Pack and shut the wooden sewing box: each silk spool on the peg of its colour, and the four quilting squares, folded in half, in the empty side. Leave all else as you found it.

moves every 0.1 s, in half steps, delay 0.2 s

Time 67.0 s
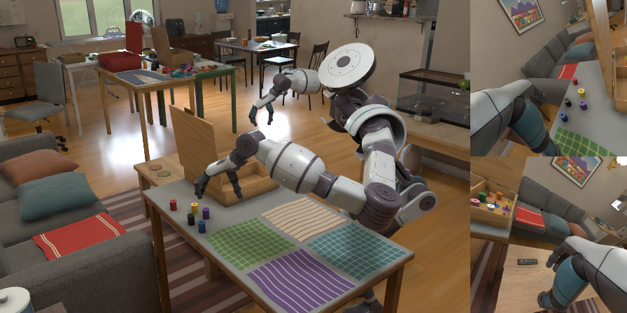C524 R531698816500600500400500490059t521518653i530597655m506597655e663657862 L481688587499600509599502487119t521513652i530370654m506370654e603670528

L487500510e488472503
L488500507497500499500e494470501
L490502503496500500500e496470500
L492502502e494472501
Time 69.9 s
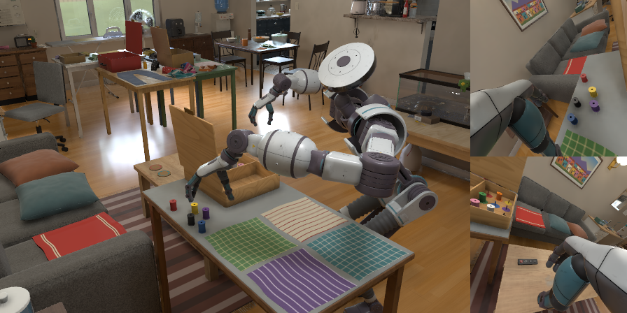C524 R531698816500600500400500490059t521518653i530597655m506597655e663657862 L473690584500600500600500493119t521514652i530370654m506370654e600643529

L491510508t500497501i500503501m500503500
L489510509t500496501i500503501m500501500
L490512511t500490502i500506502m500502501
L490512511t500500499i500502499m500503500
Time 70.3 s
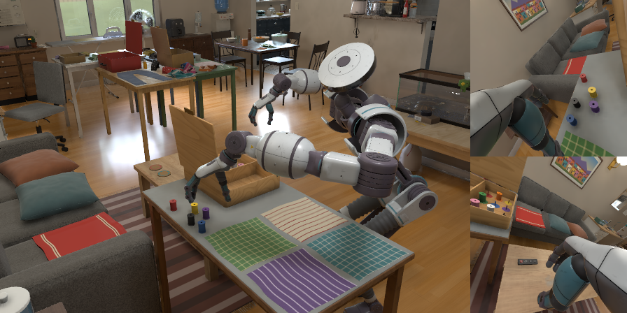C524 R531698816500600500401500490059t521518653i530597655m506597655e663657862 L472691586500600500600500493112t522507654i530376655m506374654e599644529

L490512511t500500499i500501499m500505500
L489512509t500503498i500498498
L489514509t500498499i500503499m500505500
L489514509t500496500i500505500m500505500
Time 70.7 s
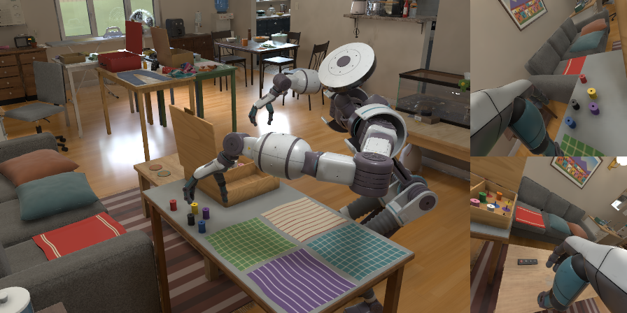C524 R531698816500600500400500490059t521518653i530597655m506597655e663657862 L469694588500600500600500493106t522504654i530379655m506378655e596644530

L490512511t500495500i500505500m500505500
L490512511t500494500i500506500m500505500
L488512512m500505500
L488512512t500495500i500505500m500505500
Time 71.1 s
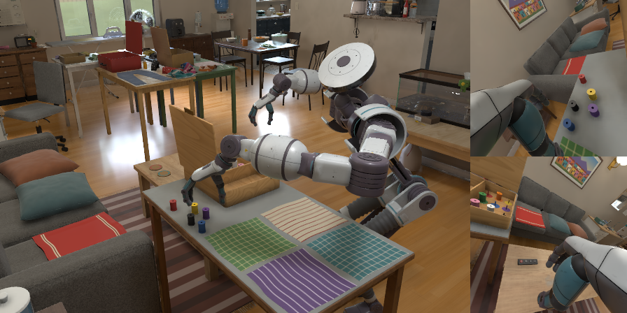C524 R531698816500600500401500490059t521518653i530597655m506597655e663657862 L467697590500600500600500493096t522500653i530384655m506383655e594644531

L490512511t500496500i500504500m500505500
L491512508t500496500m500501500
L491512508t500487500i500509500m500504499e486494504
L489512509t500498500i500503500m500503500
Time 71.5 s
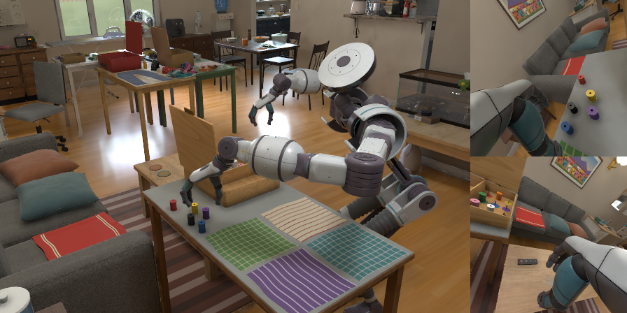C524 R531698816500600500401500490059t521518653i530597655m506597655e663657862 L465699592500600500600500493083t522493653i530390654m506390655e591645532

L490512511t500497500i500505500m500505500
L491514508t500499500i500503500m500505500
L492514507t500496500i500505500m500505500
L494516506i500505500m500505500
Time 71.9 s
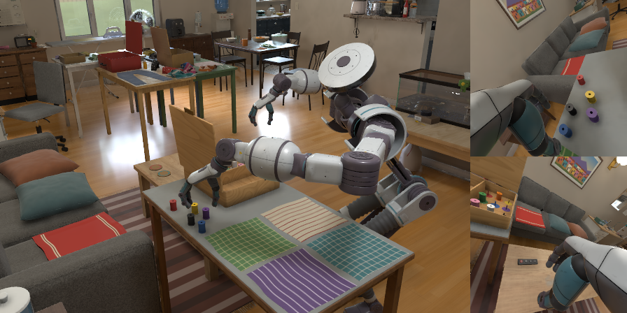C524 R531698816500600500401500490059t521518653i530597655m506597655e663657862 L463702594500600500600500493074t522488653i530396654m506393654e589644533

L494522506t500496500i500504500m500505500
L494528506t500496500i500504500m500505500
L496532505i500504500m500505500
L497534502t500496500i500505500m500505500
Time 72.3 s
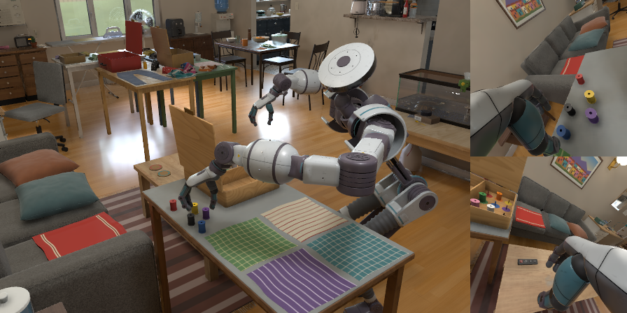C524 R531698816500600500401500490059t521518653i530597655m506597655e663657862 L462705595500600500600500493063t522484653i530401654m506400654e587645534

L500530500t500496500m500505500
L500526500t500496500i500503500
L500518500t500499500m499500500
L500512500t500493499i500505499m500502499
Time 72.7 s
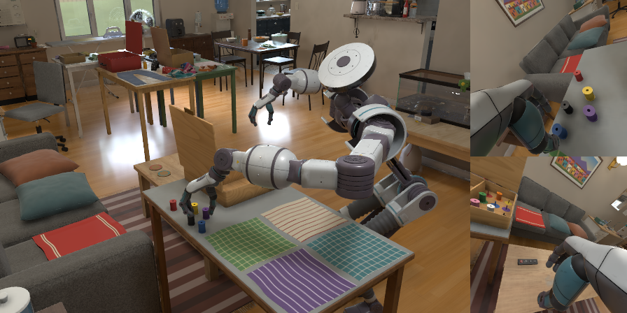C524 R531698816500600500401500490059t521518653i530597655m506597655e663657862 L461712595500600500600500493053t522479653i530406655m506406654e586648534

Lt500499500i500501500m500501500e498496501
L500502500t500498500i500501500m500501500
Lt499501501i500498501
Lt500501500
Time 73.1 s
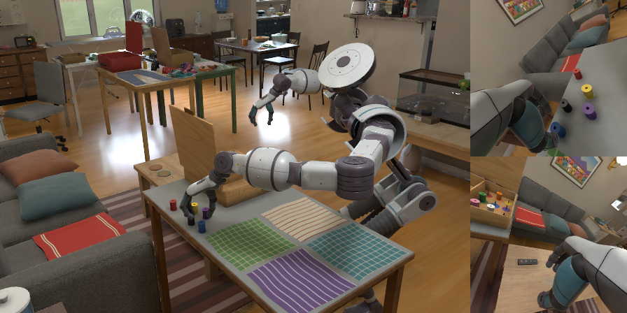C524 R531698816500600500401500490059t521518653i530597655m506597655e663658862 L461714595500600500600500493047t522476653i529409654m506408654e586648534

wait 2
L502502499
L503506498t500499500
L505510497
L505514497m500501500
L505520497
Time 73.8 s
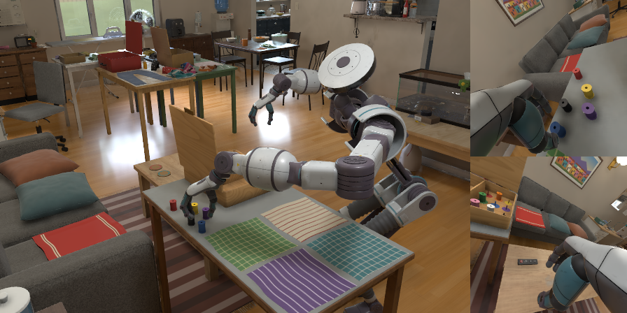C524 R531698816500600500401500490059t521518653i530597655m506597655e663658862 L462715595500600500600500493049t522476653i529408655m506407654e586649534

L503528498t500499500i500502499m500499500
L501534497i500501499m500501500
L499534498i500501500m500500501
L500532500t500496499i500503500m500501500e498502501
